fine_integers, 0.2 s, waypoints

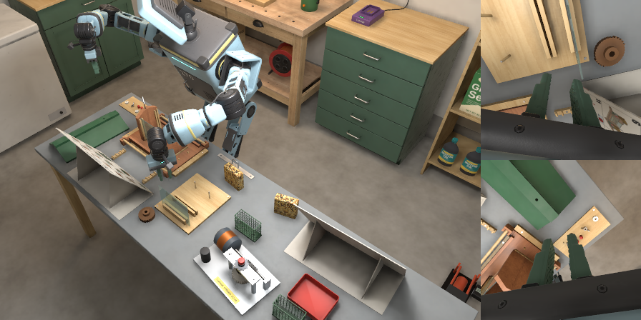R 408 -375 317, 0 0 -100, -54 -84 0, 19. L 576 317 183, 0 0 -100, 89 -46 0, 26. Base. Camera 1178 1343 1440, -50 -49 -72, -68 73 -3
40751,-37460,31671,30149,-8762,22,1868,57565,31740,18292,-26786,-16368,-7,2640,0,0,0

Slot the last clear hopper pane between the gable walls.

40790,-37387,31642,30110,-8704,17,1868,59633,35193,17522,-24003,-20241,45,2640,5,11,0
